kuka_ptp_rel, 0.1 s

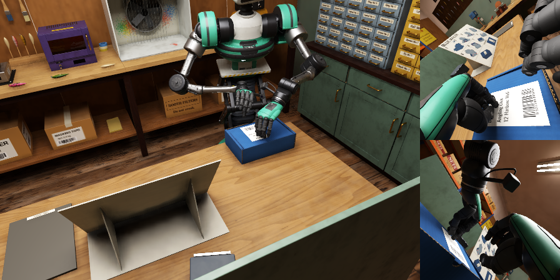R joints 34 37 -66 120 -61 -79 71, 519 -107 929, 84 -32 -44, 50 15 85, 26, tips 15 26 124, 21 67 125, 4 67 125, -12 68 122, -28 70 110. L joints 66 15 -58 72 63 -46 -11, 633 -73 888, 18 -22 -96, -57 77 -28, 0, tips 11 -43 118, 23 -50 125, 2 -49 124, -13 -51 122, -28 -53 109. Torso joints 231. Base. Camera 1606 -359 1584, -81 7 -58, 13 99 -6

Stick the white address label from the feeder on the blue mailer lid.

R: GRIP(26.2)
L: GRIP(0.2)
L: SET_index({index_x 0.1, index_y 1.0, index_z 0.2})
